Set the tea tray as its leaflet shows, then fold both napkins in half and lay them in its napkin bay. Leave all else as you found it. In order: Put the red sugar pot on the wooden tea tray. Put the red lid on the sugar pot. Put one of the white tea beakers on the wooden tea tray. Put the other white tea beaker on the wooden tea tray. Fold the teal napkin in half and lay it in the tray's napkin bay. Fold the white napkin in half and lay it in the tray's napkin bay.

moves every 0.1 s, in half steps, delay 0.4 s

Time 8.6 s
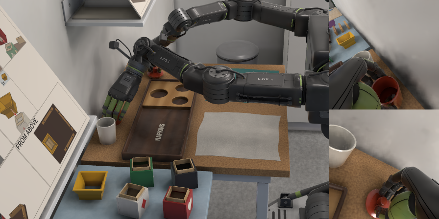C531 R479732695500600500409500541017t515531625i521564625m504561625r488560622l473567610e564691730 L447730622466594509539505592052t515487625i521420625m504420625r488426622l472423609e530693588

Rt500505499i500499500m500498499r500497500l500494500
Rt501511497i500499499m500496499 L503498499
Rt501513497i500498499
Rt501512496i500495498m500496498
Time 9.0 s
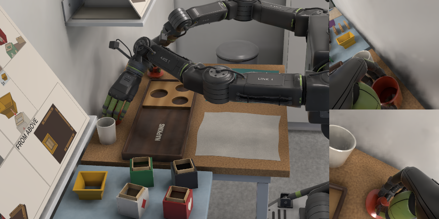C531 R479731695500600500409500541013t515531625i521559626m504559626r488557622l472560610e564691730 L447730622467594509539505592051t515487625i522421626m504420626r488427622l472425609e530693588

Rm500495498
hold
Rt500510497
hold
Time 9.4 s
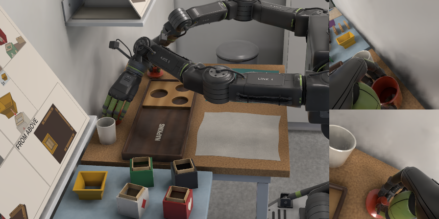C531 R479731695500600500409500541010t516535625i521560626m504559626r488554622l472556610e564691730 L447730622467594509539505592051t515487624i522421626m504420625r488427622l472425609e530693588

R503494499 L503494499
R503476499 L503474499
R504456501 L503452499
R512444508 L508440501
R524444518 L515442507500504500500e501464503
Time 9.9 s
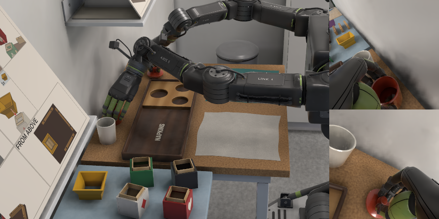C531 R479731695500600500409500541010t516535624i522560625m503559626r488554622l472556610e564691730 L447730622467594509539505592051t515487624i522421626m504420625r488427622l472425609e530693588

R539450534 L525460521500518500500
R553462549t501512497i499494498m501494498 L539482529500530500500t502485498i499511498
R557474552t501514496i499493498 L549500537500534500500
R552482548m501494497 L551504542500536500500
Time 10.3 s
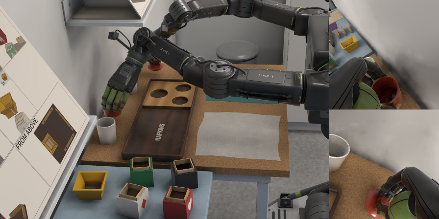C531 R481721697500600500409500541010t516535624i522560625m503559626r488554622l472556610e566687732 L448719623467594509541505591051t515487624i522421626m504420625r488427622l472425609e530687589

R541486536i499492497 L551506544501536498500
R528490524 L550506541501536498500
R513494511 L551506542502536501500
L551506544502538501500e499504477
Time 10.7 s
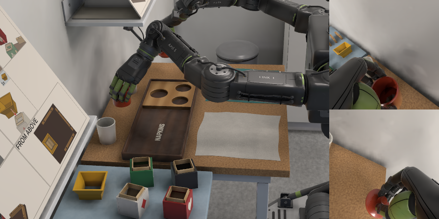C531 R493716708500600500409500541010t516535624i521561625m504559626r488554622l472556610e576685741 L458718632469594516561506579051t515487624i521421625m504421625r488427622l472425609e528688579

L549504543500536500500
L551504544501536498500
L551506544501536498500
L548504541500534500500
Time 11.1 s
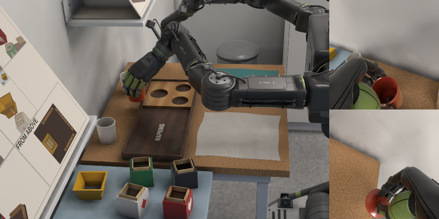C531 R496715711500600500409500541010t516535625i521560625m504559626r488554622l472556610e580685744 L469720641475594525580506560051t515487624i521421625m504421625r488427622l472425609e528690573

L539504534500528500500
L530502524500522500500
L517498512
hold
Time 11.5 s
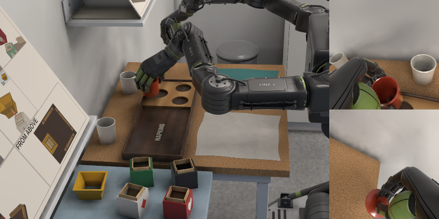C531 R496715711500600500409500541010t516535625i521560625m504559626r488554622l472556610e580685744 L480721651483594530593506537051t515487624i521421625m504421625r488427622l472425609e528692572

hold
hold
L503500499
L501504498
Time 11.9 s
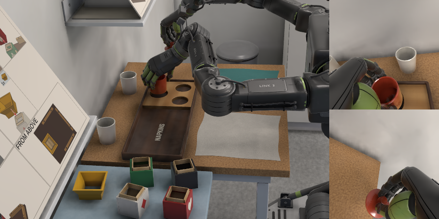C531 R496715711500600500409500541010t516535625i521560625m504559626r488554622l472556610e580685744 L484722655486594531596506527051t515487624i521421625m504421625r488427622l472425609e528692571

L501508498
L501508498
L501508496
L501506496
L501506498
Rt499513496m500493497 L503508499
